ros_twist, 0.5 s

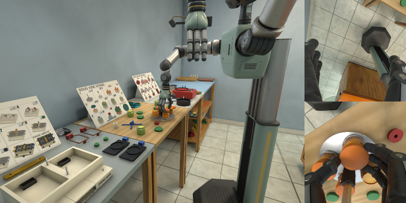R 502 -74 86, 0 1 -100, 68 73 1, 49, tips 0 -35 144, 23 24 146, 0 32 146, -23 21 146. L 367 424 461, 0 0 -100, 0 -100 0, 126, tips 0 76 145, 23 -74 147, 0 -74 147, -23 -74 147. Base. Camera 437 1074 466, 14 -95 -27, -99 -14 -2

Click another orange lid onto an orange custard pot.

right_twist: {linear: {x: -0.002, y: 0.001, z: -0.039}, angular: {x: 0.00, y: 0.00, z: 0.00}}
right_gripper: {position: 0.034}
right_thumb: {thumb_x: 0.000, thumb_y: 0.000, thumb_z: 0.000}
right_index: {index_x: 0.000, index_y: 0.000, index_z: 0.000}
right_middle: {middle_x: 0.000, middle_y: 0.000, middle_z: 0.000}
right_ring: {ring_x: 0.000, ring_y: 0.000, ring_z: 0.000}
left_twist: {linear: {x: -0.001, y: 0.000, z: 0.000}, angular: {x: 0.00, y: 0.00, z: 0.00}}
left_gripper: {position: 0.126}
left_thumb: {thumb_x: 0.000, thumb_y: 0.000, thumb_z: 0.000}
left_index: {index_x: 0.000, index_y: 0.000, index_z: 0.000}
left_middle: {middle_x: 0.000, middle_y: 0.000, middle_z: 0.000}
left_ring: {ring_x: 0.000, ring_y: 0.000, ring_z: 0.000}
cmd_vel: {linear: {x: 0.000, y: 0.000}, angular: {z: 0.000}}
